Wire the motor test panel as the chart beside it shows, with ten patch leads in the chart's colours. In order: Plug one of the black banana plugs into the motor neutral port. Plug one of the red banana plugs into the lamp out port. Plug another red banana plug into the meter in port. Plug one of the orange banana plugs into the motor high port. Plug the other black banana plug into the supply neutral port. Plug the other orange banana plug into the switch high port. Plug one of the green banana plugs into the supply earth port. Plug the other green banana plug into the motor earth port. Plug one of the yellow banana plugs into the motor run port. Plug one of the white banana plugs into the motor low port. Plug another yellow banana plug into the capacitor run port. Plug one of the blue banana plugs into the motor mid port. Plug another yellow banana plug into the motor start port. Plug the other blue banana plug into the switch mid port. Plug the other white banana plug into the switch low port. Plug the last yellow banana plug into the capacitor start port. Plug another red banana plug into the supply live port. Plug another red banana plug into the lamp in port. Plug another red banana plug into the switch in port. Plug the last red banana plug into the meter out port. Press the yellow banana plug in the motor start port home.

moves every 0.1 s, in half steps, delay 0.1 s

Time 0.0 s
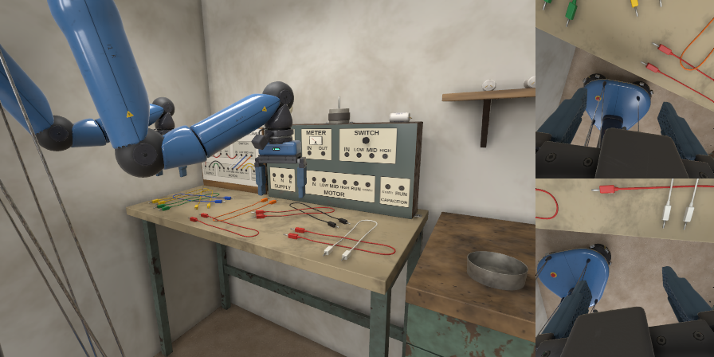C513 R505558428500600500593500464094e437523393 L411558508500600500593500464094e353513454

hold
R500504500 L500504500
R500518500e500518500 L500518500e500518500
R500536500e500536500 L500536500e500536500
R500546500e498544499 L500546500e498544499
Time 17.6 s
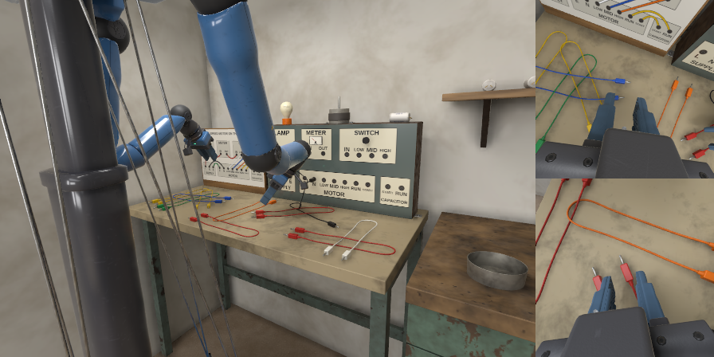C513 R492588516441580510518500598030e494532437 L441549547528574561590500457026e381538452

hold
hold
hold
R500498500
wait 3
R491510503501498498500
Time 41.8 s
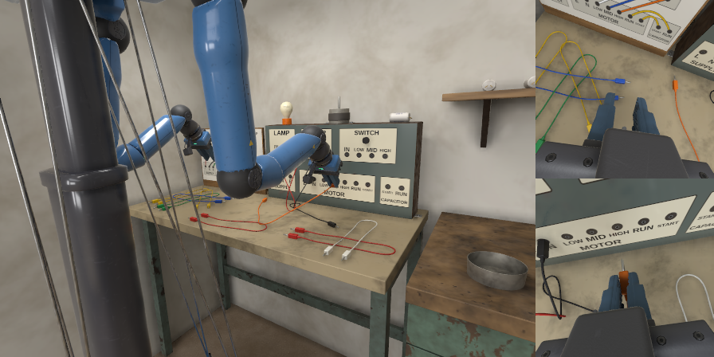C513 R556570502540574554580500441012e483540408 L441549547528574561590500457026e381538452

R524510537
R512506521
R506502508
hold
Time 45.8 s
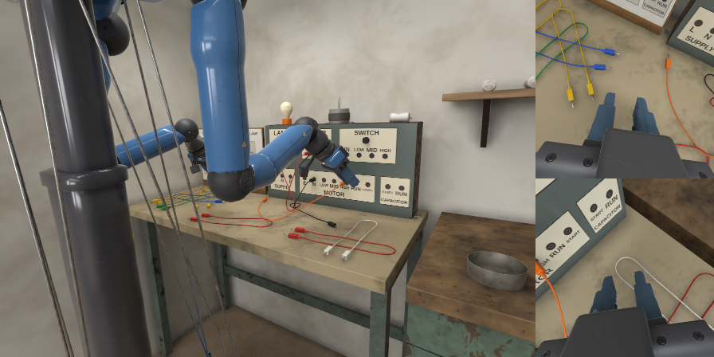C513 R564564472565574516523500403027e478540402 L447560525522572565595500468026e363534454

R524510430500552500500
R524508430500552500500
R525508428498552499500
R523508428498550499500
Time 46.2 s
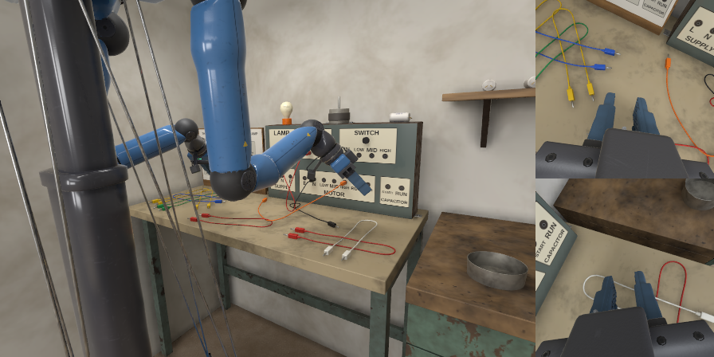C513 R569566456566574489483500401027e479540403 L447560525522572565595500468026e363534454

R522508429500550500500
R524508430500552500500
R522508431498550499500
R520506437498544499500
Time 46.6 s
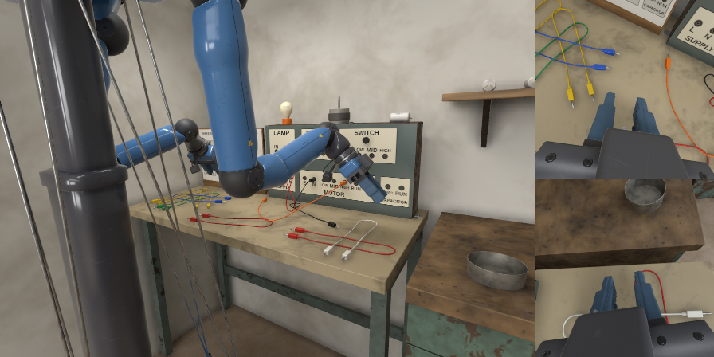C513 R575568440557574464447500415027e483540407 L447560525523572565595500468026e363534454

R515504452500534500500
R509504471500522500500
R504500487
hold
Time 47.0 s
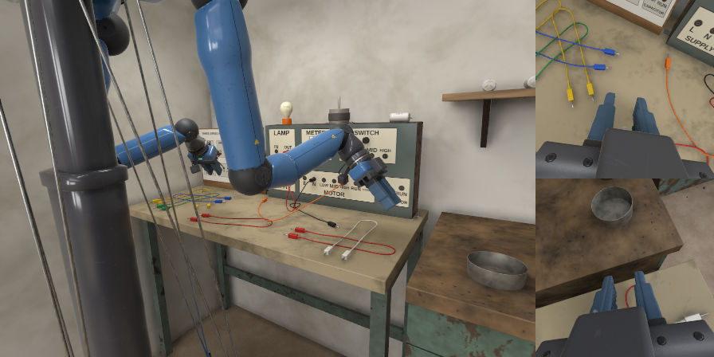C513 R578569431547574452429500430027e488539410 L448560525522572565595500468026e363534454

R500500500500500500500
hold
B500501500
B500506500
B500515500
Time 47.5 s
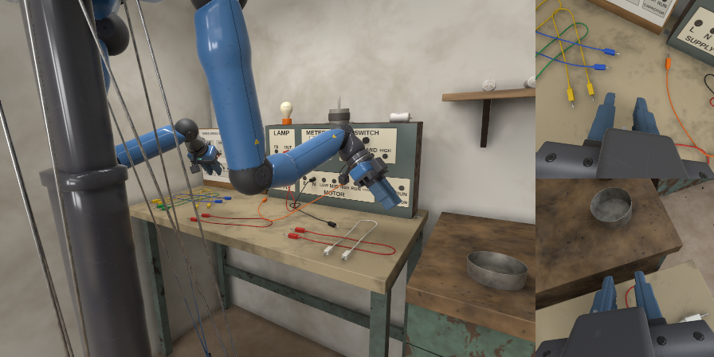C513 R578569431547574452429500430027e488539410 L447560525522572565595500468026e363534454

B500525500
B500535500
R492494506 B500543500
B500548501
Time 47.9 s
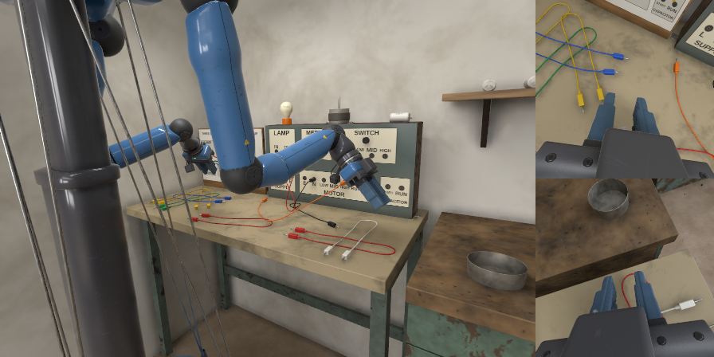C513 R570570436547574452429500430027e480539416 L440560530522572566595500468026e355534460

B500552501
B500554500
B500554500
B500551500
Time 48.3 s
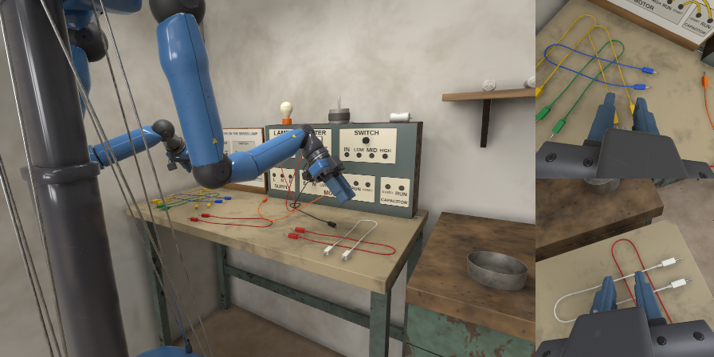C513 R551569451547574452429500430027e461539430 L420560545522572565595500468026e336534474

B500548500
B500542500
B500535500
B501525500
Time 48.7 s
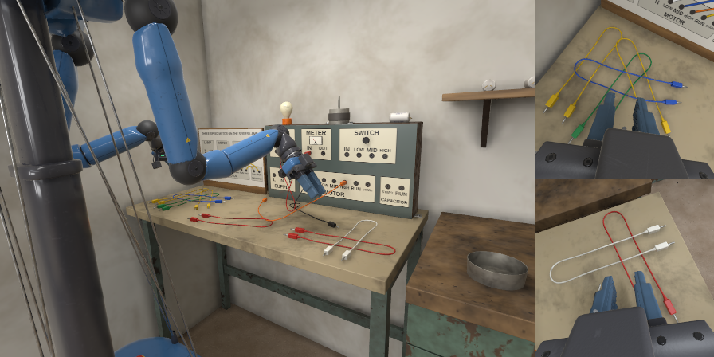C513 R533569464547574452429500430027e444539443 L402560558523572565595500468026e319534486

B501516500
hold
hold
hold
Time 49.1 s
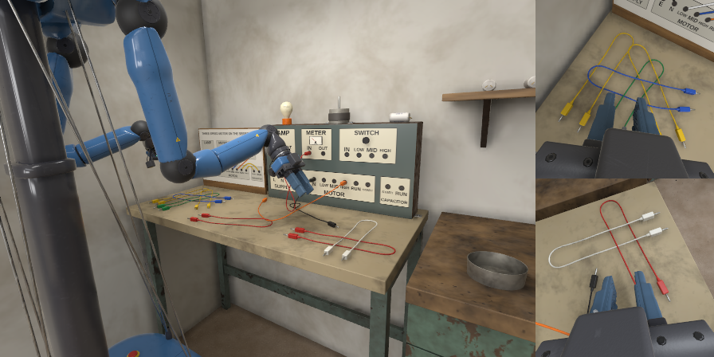C513 R527569469547574452429500430027e437539448 L396560563523572565595499468026e313534491

hold
hold
hold
hold
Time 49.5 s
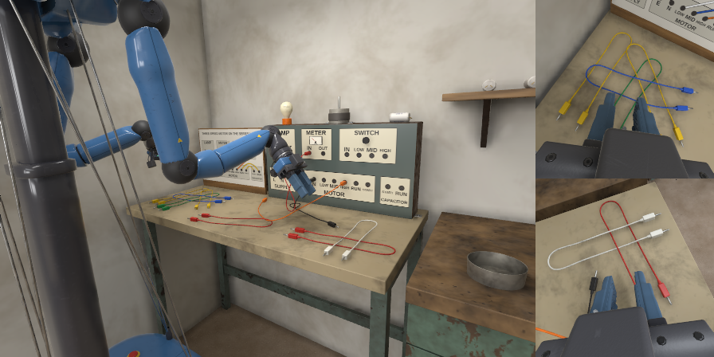C513 R528569468547574452429500430027e438539448 L397560562522572565595500468026e313534491

hold
hold
hold
R509496505501506503500
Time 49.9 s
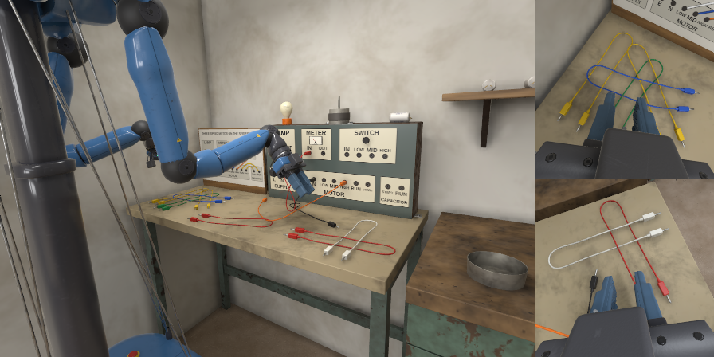C513 R527569469547574452429500430027e438539448 L397560562522572565595500468026e313534491

R520496515505516504503
R540504532509528505500
R559514544508538507500
R565526546508544507500
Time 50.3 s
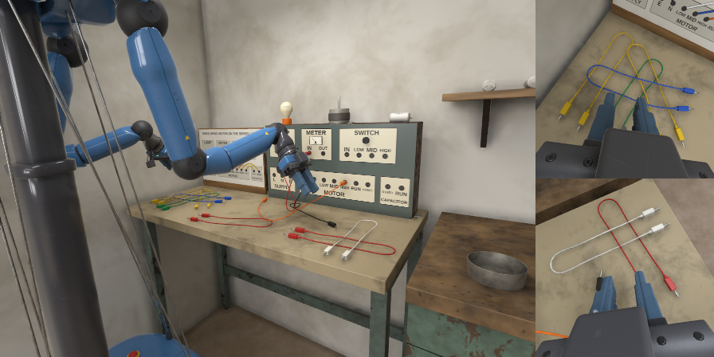C513 R534570474537578449419501442030e452535458 L397560562522572565595500468026e313534491

R560538542509544505500
R543554530506536502500
R524568518502526501500
R508562507502516501500
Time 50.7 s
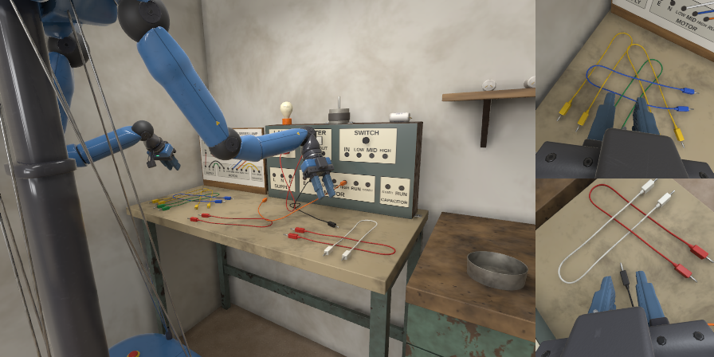C513 R545578481519580444406500467030e468526468 L397560562522572565595500468026e313534491

R499540502
R497522501
hold
hold
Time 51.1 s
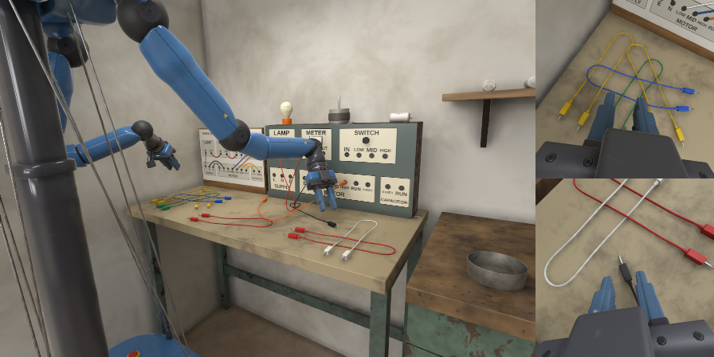C513 R546588482515581443403500474030e473522472 L397560562522572565595500468026e313534491

hold
R503510490501500498500
R504522482
R504534480500502500500
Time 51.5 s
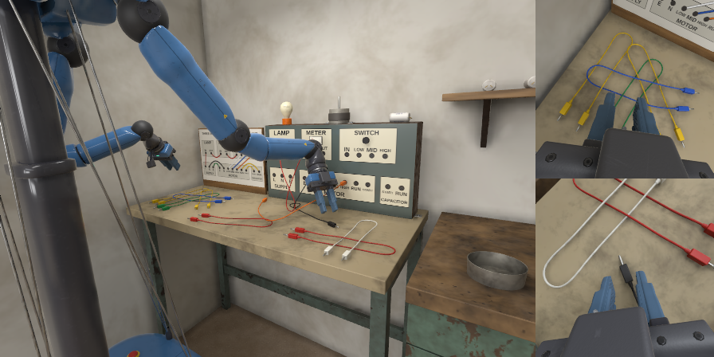C513 R547590481516581443403501474030e473522471 L397560562522572565595500468026e313534491

R504540482
R504532489
R501520496500500500470
R500508500
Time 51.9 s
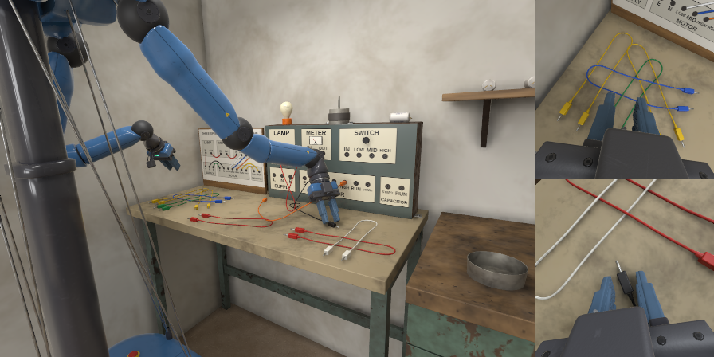C513 R547598478515581443403500475030e476520471 L397560562522572565595500468026e313534491

R498502499
hold
hold
hold
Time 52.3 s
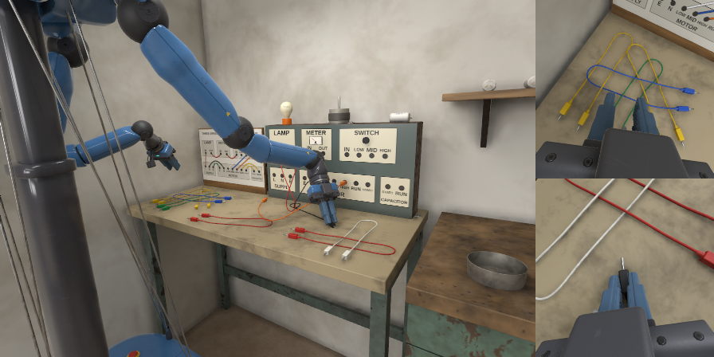C513 R547598478515581443403500475012e476520471 L397560562522572565595500468026e313534491

R500498500
R500486500
R500470500
R496446499500498500500
R489426496500494500500
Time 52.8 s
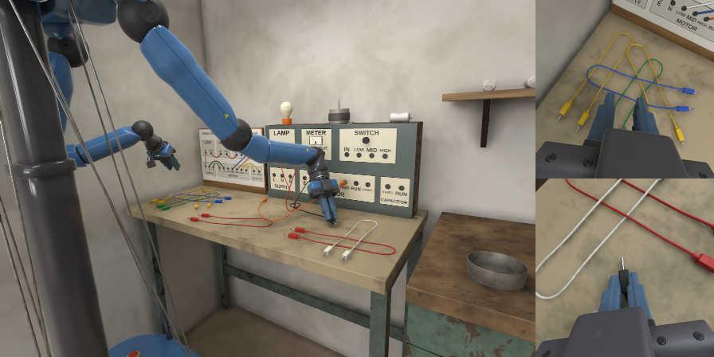C513 R547593478515581443403500475012e475522470 L397560562522572565595500468026e313534491

R471426491500486500500
R455432484498478499500
R441436481498470499500
R430438482498462499500
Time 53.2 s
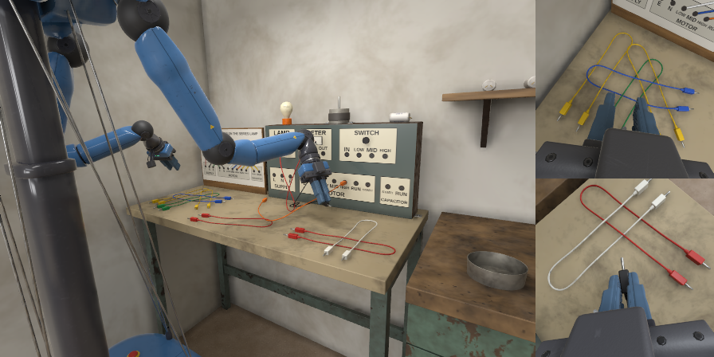C513 R540577475523581446408501462012e463530463 L397560562522572565595500468026e313534491

R423444486497458501500
R423454497497452501500
R429466507498450499500
R434476517498448499500
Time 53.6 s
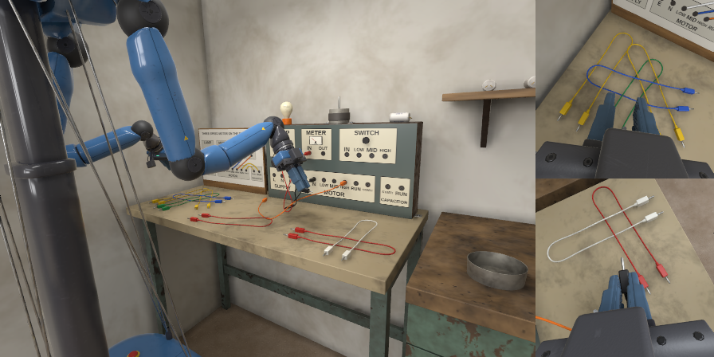C513 R523566474540581457426501433012e442538452 L397560562522572565595500468026e313534491

R440484525500448500500
R443490528500448500500
R446494531499448502500
R447496534499448502500
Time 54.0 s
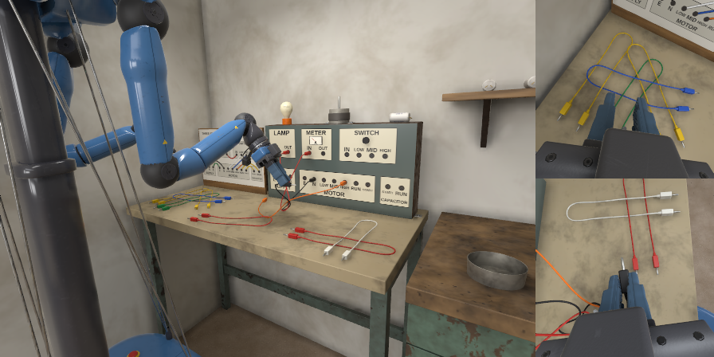C513 R510562479554581476459500409012e427540439 L397560562522572565595500468026e313534491

R449498536500448500500
R451500537500450500500
R452502539502450501500
R451502541502448501500
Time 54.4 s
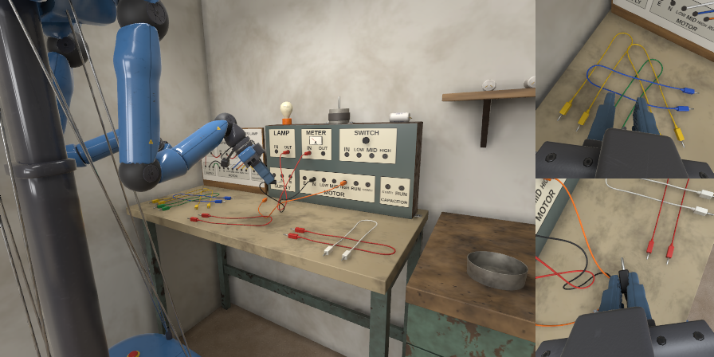C513 R498562488559581498497500400012e419539428 L397560562522572565595500468026e313534491

R453502542500448500500
R456502545500448500500
R458504547502448501500
R461508550502448501500
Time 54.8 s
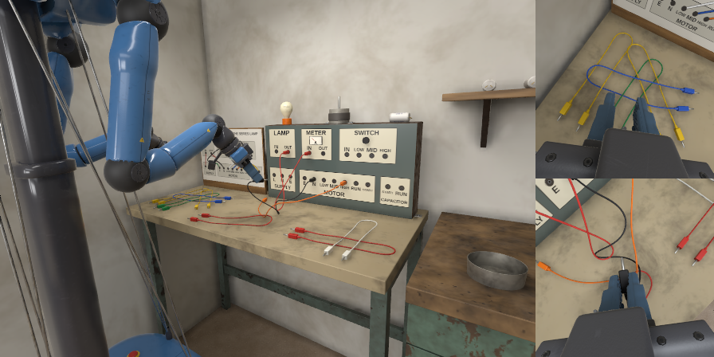C513 R488562497555581522537500407012e416536420 L397560562522572565595500468026e313534491

R465510558500448500500
R475514572499448502500
R490518585499452502500
R513518590500464500500
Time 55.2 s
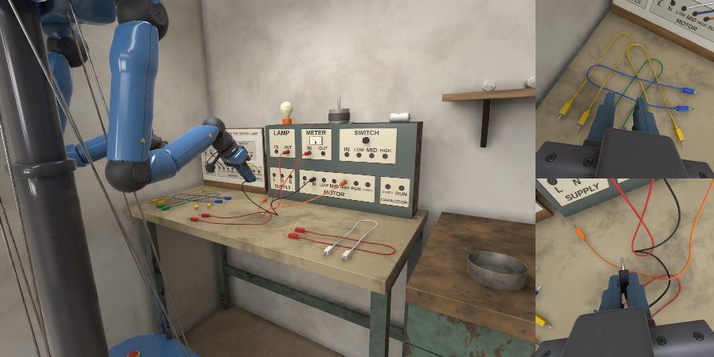C513 R481565512542581541570500429012e416537420 L397560562522572565595500468026e313534491

R534516593500476500500
R548514587500488500500
R555510578
R557508577
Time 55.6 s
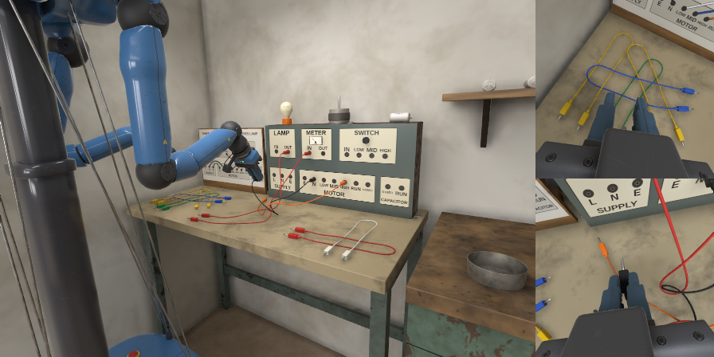C513 R489569532535581547581500441012e426540436 L397560562522572565595500468026e313534491

R558510575
R552512569
R543512558
R528510536
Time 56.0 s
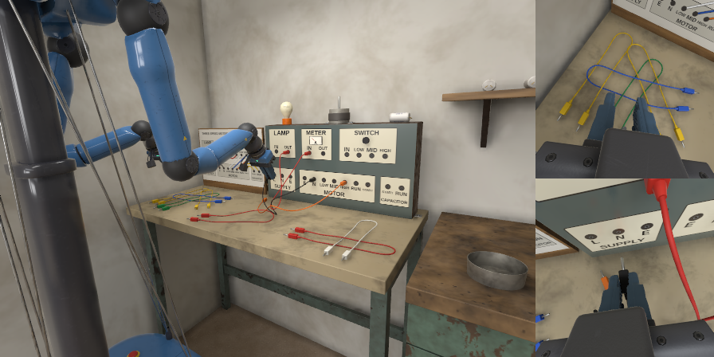C513 R501572548535581547581500441012e437539453 L397560562522572565595500468026e313534491

R515508519
hold
R500500500
hold
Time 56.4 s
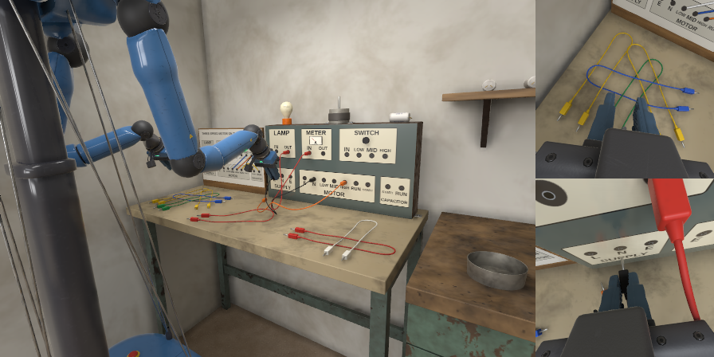C513 R504573552535581547580500441012e440537458 L397560562522572565595500468026e313534491

hold
hold
R503498505499500504500
R508496509496500505500
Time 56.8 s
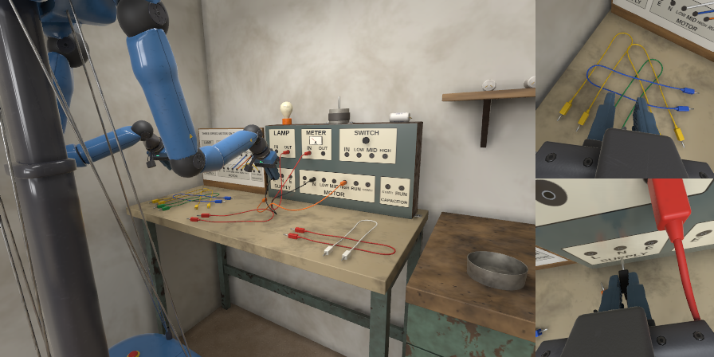C513 R505573552535581547580500441012e440537458 L397560562522572565595500468026e313534491

R511496512
R510500514
R512500516
R512498516
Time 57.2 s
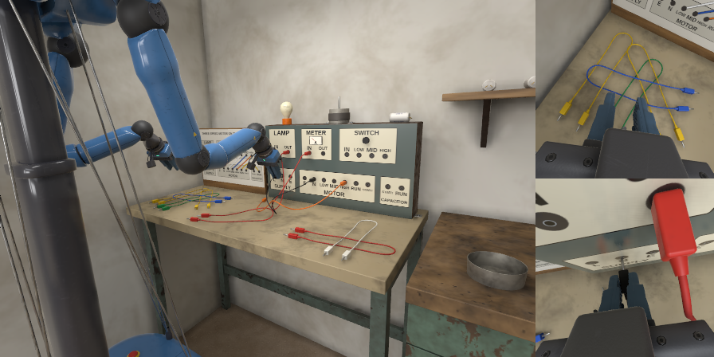C513 R507573556533582546580501441012e444536463 L397560562522572565595500468026e313534491

R512498514
R515498519
R516498522
R517498524
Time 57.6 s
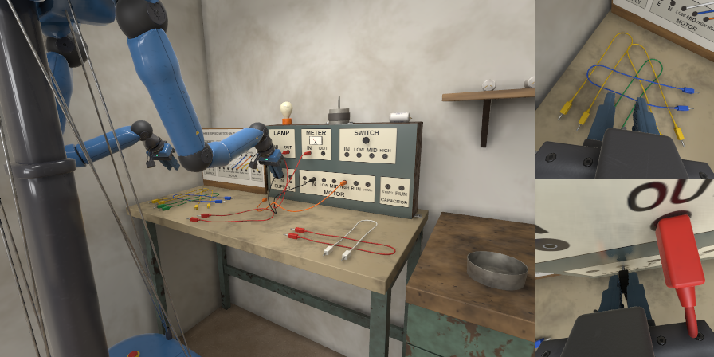C513 R508573557532583545580501441012e445535465 L397559562523572566595500468026e313534491

R522498530
R527498534
R527498534
R521498528
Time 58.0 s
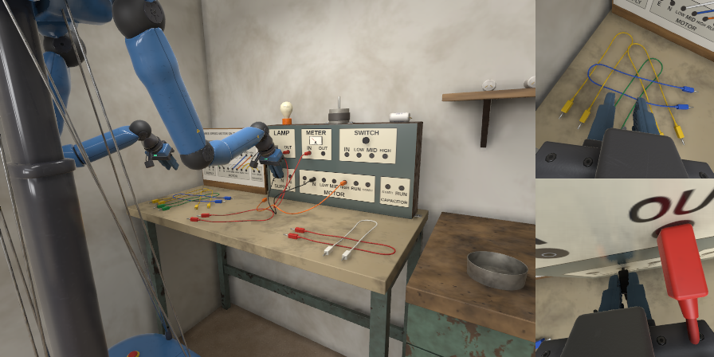C513 R509573558532584544580501440012e447534467 L396559561523572566595500468026e313534491

R508496509
R499496497
R495496496
hold
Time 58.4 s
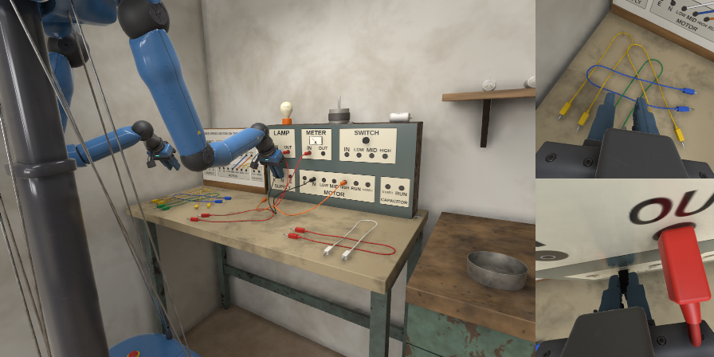C513 R509573558533583545580501440012e446535466 L397560563522572565595500468026e313534491

hold
R496494499501500498515
hold
hold
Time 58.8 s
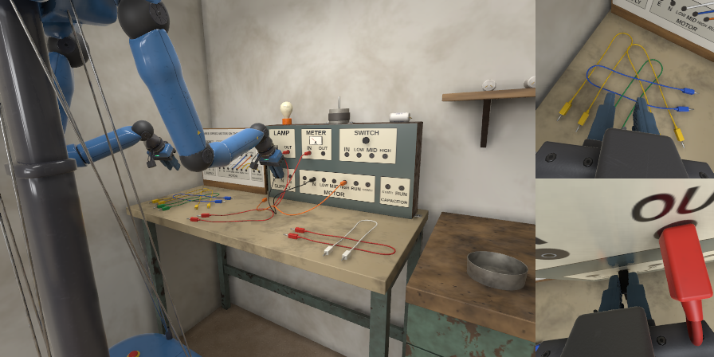C513 R509573558534583545580500440012e445535466 L397560563522572565595500468026e313534491

hold
R497498497
R496492492
R490484484
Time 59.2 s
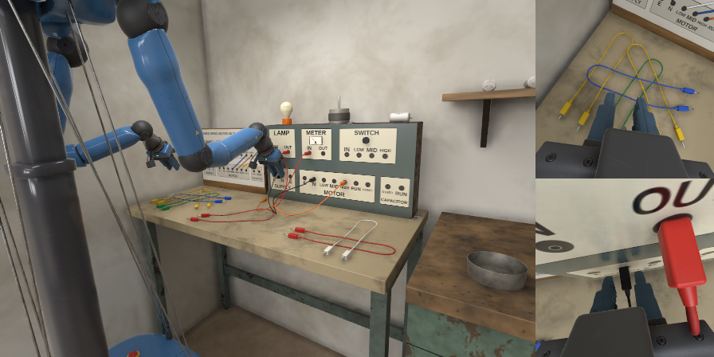C513 R508572557534582546580500440027e444535464 L397560562522572565595500468026e313534491

R480468471
R465458457
R447470449503498499500
R433494453506496495500
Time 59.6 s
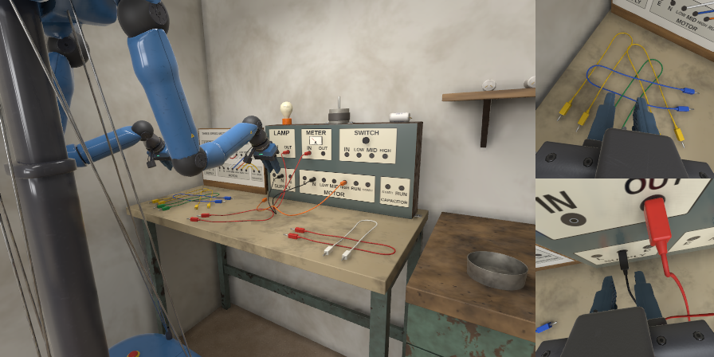C513 R503565550534582546580500440027e441537460 L397560562522572565595500468026e313534491

R438538489509494492500
R452574525514492490503
R468586534511494493500
R479580525508496496500
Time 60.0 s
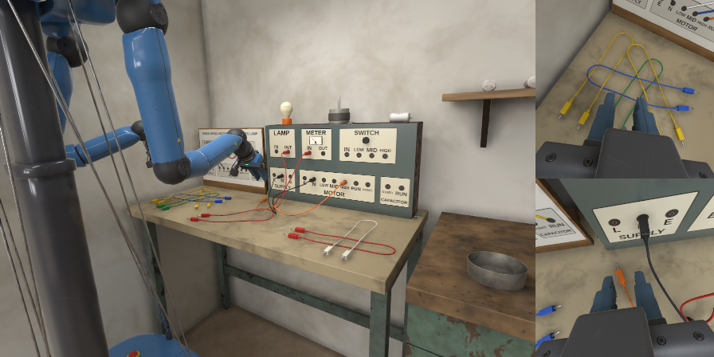C513 R490576549536576554583500444027e433539448 L397560562522572565595500468026e313534491

R489558513505496497500
R497536503
R500516500
hold
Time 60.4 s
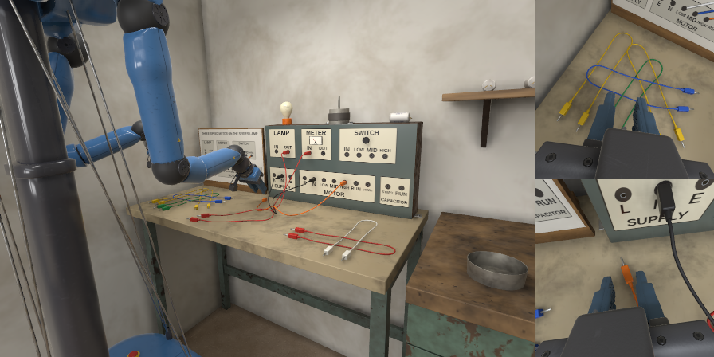C513 R488587552536574556584500446030e432540447 L397560562522572565595500468026e313534491

hold
R500500500
R502502501
R506510508500502500500
R510522516500504500500
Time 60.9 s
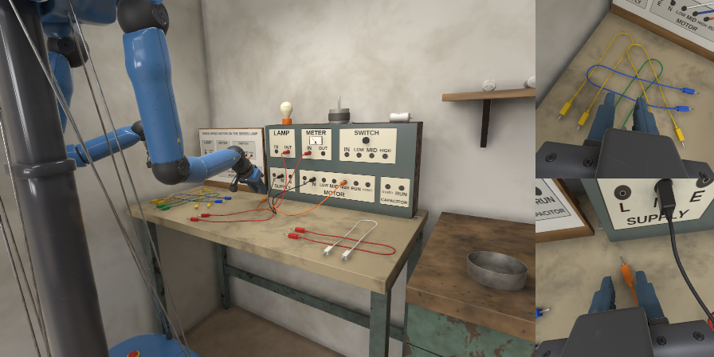C513 R488587552536574556584500446030e432540447 L397560562522572565595500468026e313534491

R513534519500504500500
R513542519500504500500
R508534513
R503522505500500500470
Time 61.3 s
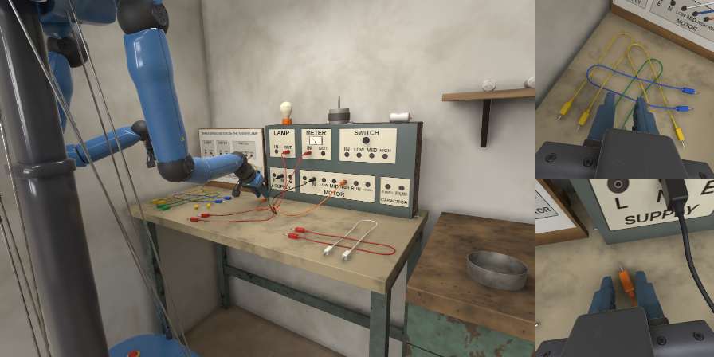C513 R491594556538574555582500443030e434539452 L397560562522572565595500468026e313534491

R500510500
hold
hold
R500500500
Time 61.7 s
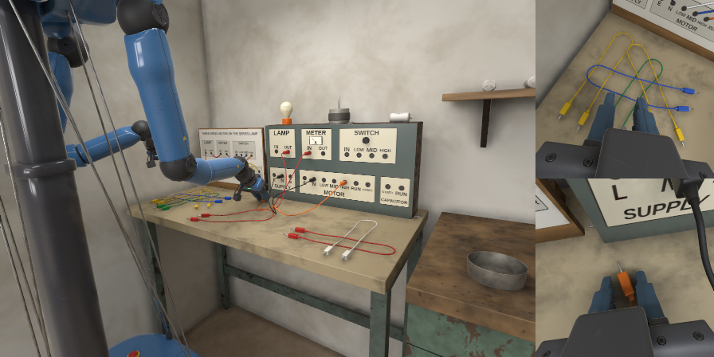C513 R491598557538574555582500443026e435539453 L397560562522572565595500468026e313534491

hold
hold
hold
R500498500
R500488500
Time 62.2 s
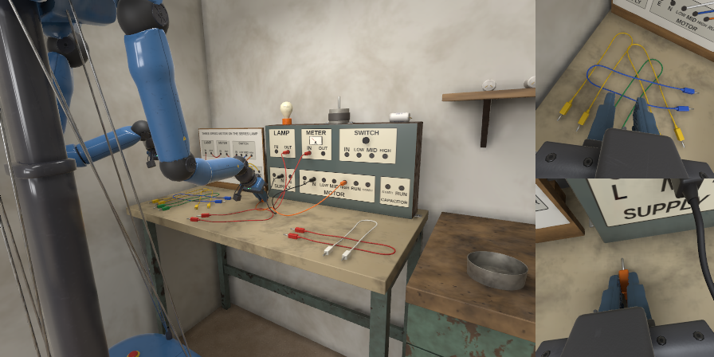C513 R491598557538574555582500443012e435539453 L397560562522572565595500468026e313534491

R500472500
R500446494
R495428482
R487436448
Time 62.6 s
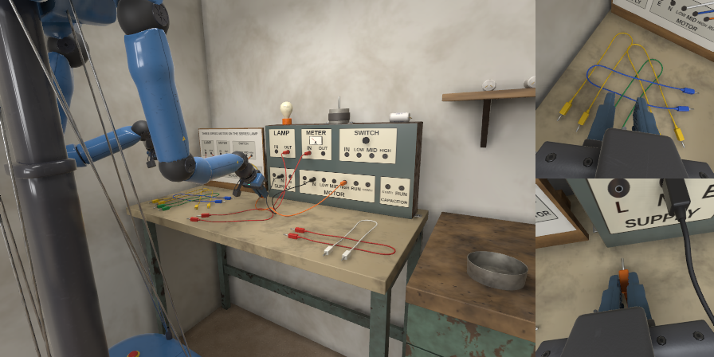C513 R491591556538574555582500443012e434539452 L397560562522572565595500468026e313534491

R482454410499498502500
R490466388
R504470382498498499500
R531468390498498499500
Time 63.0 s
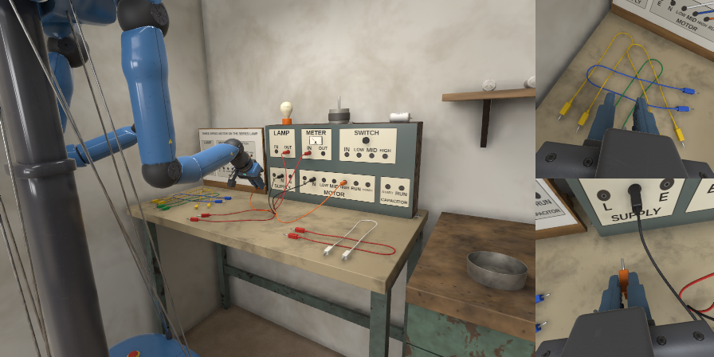C513 R489579539537575556583501444012e427540437 L397560562522572565595500468026e313534491

R557466401497500501500
R578464414495502503500
R591460424
R599460433496502501500
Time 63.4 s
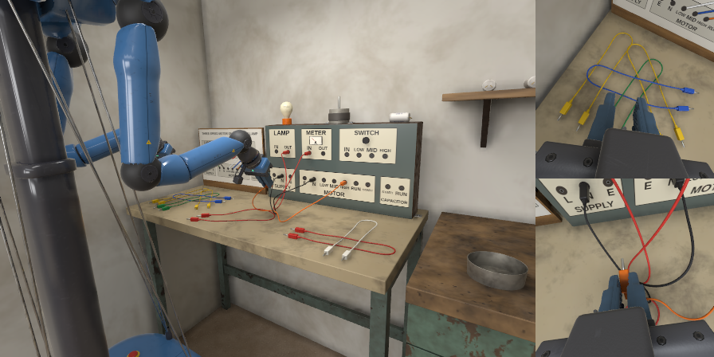C513 R499571516535576555584501445012e419539432 L397560562522572565595500468026e313534491

R602460436496502501500
R604460437497502503500
R604458437497502503500
R602458438496502501500
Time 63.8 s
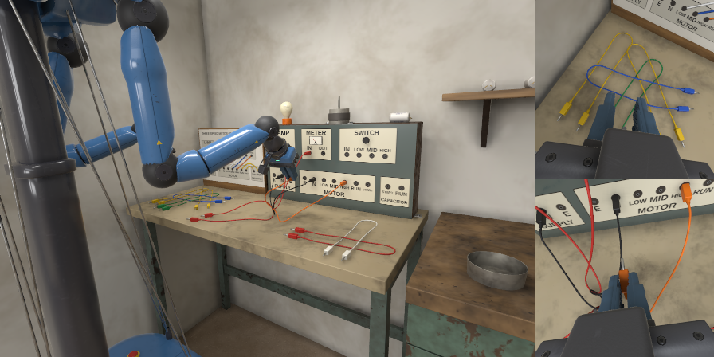C513 R521562502535578553583501444012e431540441 L397560562522572565595500468026e313534491

R601458440496502501500
R602458444497502501500
R603458447498504499500
R603460453
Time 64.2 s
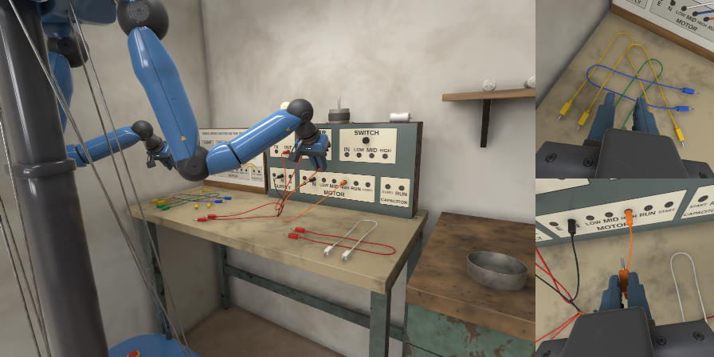C513 R544553489534579551583501444012e452537445 L397560562522572565595500468026e313534491

R605462460501502498500
R607462473506504495500
R606466490508506494500
R596482509506504494500
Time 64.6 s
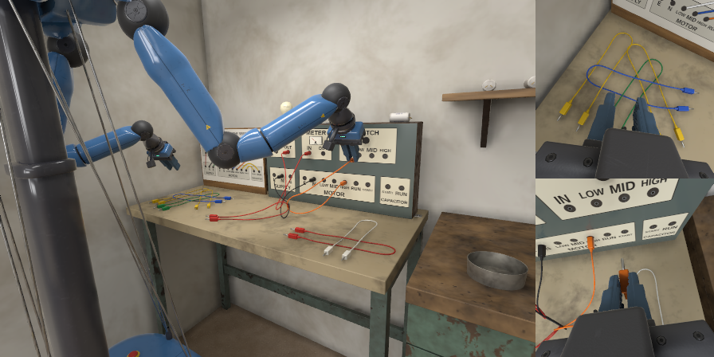C513 R568545480536578551581500442012e473528444 L397560562522572565595500468026e313534491

R583498524504502495500
R561512538503502497500
R542522545
R524522537
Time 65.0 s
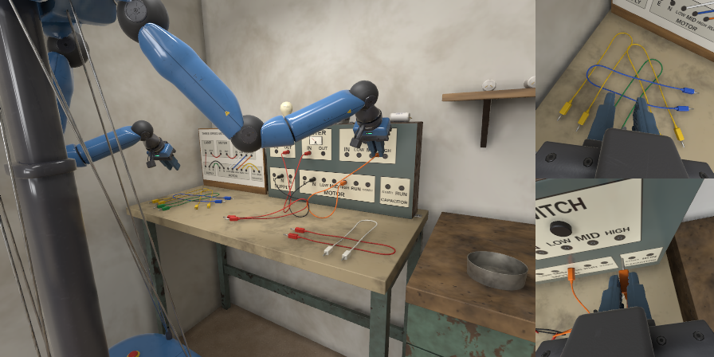C513 R587543484539575554580501441012e487519446 L397560562522572565595500468026e313534491

R514514523
R505506512
hold
hold
